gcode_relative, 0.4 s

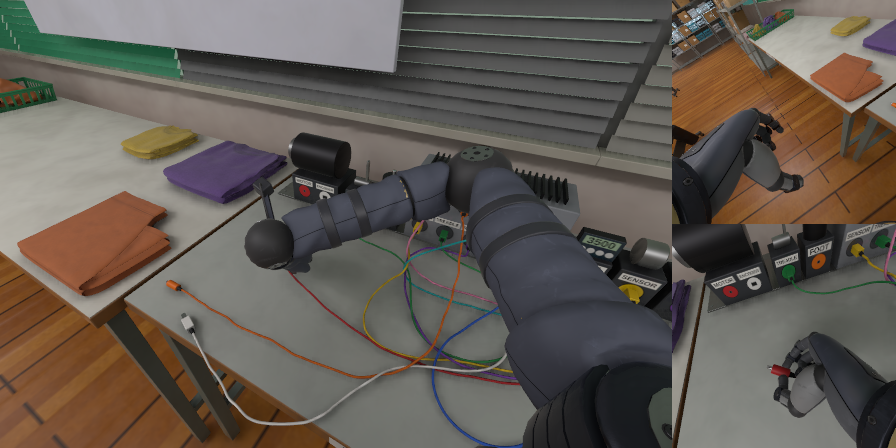R 602 -181 843, 66 27 -70, 4 -94 -33, 2, tips 17 34 106, 18 58 108, 6 45 63, -10 43 56, -22 42 51. L 429 381 1091, 9 -24 -97, -94 -34 -1, 51, tips 15 -2 124, 15 -92 125, 6 -43 74, -10 -40 66, -21 -39 59. Base. Head -31 38. Camera 124 -44 1302, 68 -41 -62, -51 -86 0

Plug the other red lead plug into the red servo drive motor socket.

T1 G91 G1 X48.8 Y-26.9 Z13.4 A10.6 B-2.0 C-11.6 S0.0
T1 M100 (thumb) -0.3 0.9 -1.0
T1 M100 (index) 0.0 -1.1 0.0
